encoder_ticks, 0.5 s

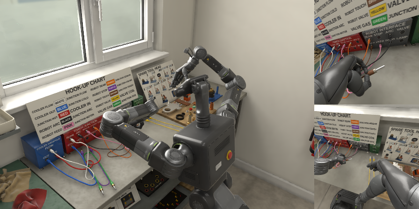R joints 143 72 -88 101 -58 95 -121, 396 -282 331, -27 55 -79, 94 -3 -34, 96, tips 15 -12 123, 21 106 124, 4 106 125, -13 107 122, -28 104 102. L joints 115 12 -99 104 -115 90 -54, 520 -30 86, 11 -20 -97, -87 -49 0, 0, tips 18 -37 106, 20 -53 108, 6 -45 63, -10 -42 56, -22 -42 51. Torso joints 169. Base. Camera -432 937 974, 56 -68 -47, -77 -64 2
3676,2863,1051,3198,1386,3133,672,96,15,-12,123,21,106,124,4,106,125,-13,107,122,-28,104,102,3361,2182,919,3226,740,3076,1436,0,18,-37,106,20,-53,108,6,-45,63,-10,-42,56,-22,-42,51,169,0,0,2048

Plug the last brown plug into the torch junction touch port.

3676,2862,1051,3198,1386,3133,673,96,15,-12,123,21,106,124,4,106,125,-13,107,122,-28,104,102,3358,2135,911,3042,816,3229,1606,0,20,-51,98,22,-40,100,6,-45,63,-10,-43,55,-21,-41,52,169,0,0,2048
